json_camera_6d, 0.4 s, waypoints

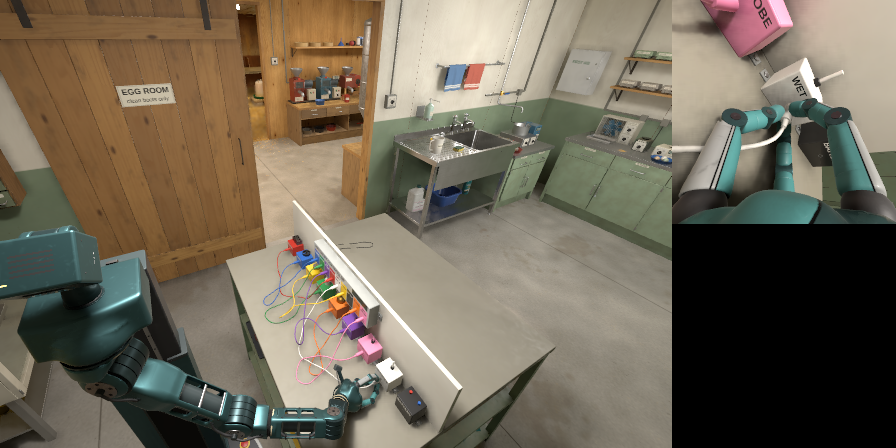R 135 554 1076, 81 -8 59, 59 -3 -81, 6, tips 0 -8 149, 13 8 151, -9 5 151. Base. Camera 1943, 3 -83 -56
{"arm": {"position": [0.135, 0.554, 1.076], "rotation": [-0.076, -0.997, -0.024, 0.588, -0.026, -0.808], "gripper": 0.006, "thumb": [0.000, -0.008, 0.149], "index": [0.013, 0.008, 0.151], "middle": [-0.009, 0.005, 0.151]}, "base": [0.000, 0.000, 0.000]}

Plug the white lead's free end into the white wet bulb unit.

{"arm": {"position": [0.147, 0.551, 1.082], "rotation": [-0.081, -0.996, -0.033, 0.566, -0.019, -0.824], "gripper": 0.034, "thumb": [0.000, 0.018, 0.130], "index": [-0.023, -0.013, 0.119], "middle": [0.027, -0.016, 0.116]}, "base": [0.000, 0.000, 0.000]}
